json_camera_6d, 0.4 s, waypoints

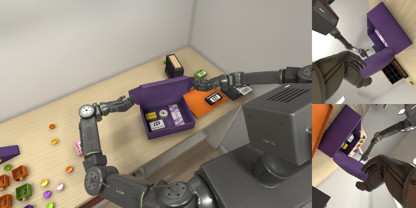R 213 -112 945, -82 -34 46, -56 66 -51, 33, tips 13 18 104, 17 63 105, 4 63 105, -11 65 102, -23 66 92. L -140 -26 887, 41 -63 66, -91 -31 27, 32, tips 13 -18 104, 18 -62 105, 3 -64 105, -10 -65 102, -23 -67 91. Base. Camera 865, -2 -62 -79
{"right": {"position": [0.213, -0.112, 0.945], "rotation": [0.135, 0.674, 0.727, -0.557, 0.658, -0.507], "gripper": 0.033, "thumb": [0.013, 0.018, 0.104], "index": [0.017, 0.063, 0.105], "middle": [0.004, 0.063, 0.105], "ring": [-0.011, 0.065, 0.102], "little": [-0.023, 0.066, 0.092]}, "left": {"position": [-0.140, -0.026, 0.887], "rotation": [-0.035, 0.710, 0.703, -0.913, -0.308, 0.266], "gripper": 0.032, "thumb": [0.013, -0.018, 0.104], "index": [0.018, -0.062, 0.105], "middle": [0.003, -0.064, 0.105], "ring": [-0.010, -0.065, 0.102], "little": [-0.023, -0.067, 0.091]}, "base": [0.000, 0.000, 0.000]}

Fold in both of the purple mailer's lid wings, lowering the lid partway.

{"right": {"position": [0.195, -0.117, 0.953], "rotation": [0.133, 0.674, 0.726, -0.564, 0.654, -0.504], "gripper": 0.029, "thumb": [0.013, 0.021, 0.105], "index": [0.017, 0.061, 0.105], "middle": [0.004, 0.062, 0.105], "ring": [-0.011, 0.060, 0.102], "little": [-0.023, 0.063, 0.092]}, "left": {"position": [-0.131, -0.042, 0.901], "rotation": [-0.045, 0.711, 0.702, -0.912, -0.316, 0.262], "gripper": 0.021, "thumb": [0.013, -0.024, 0.103], "index": [0.018, -0.058, 0.105], "middle": [0.003, -0.060, 0.105], "ring": [-0.010, -0.059, 0.102], "little": [-0.023, -0.060, 0.091]}, "base": [0.000, 0.000, 0.000]}
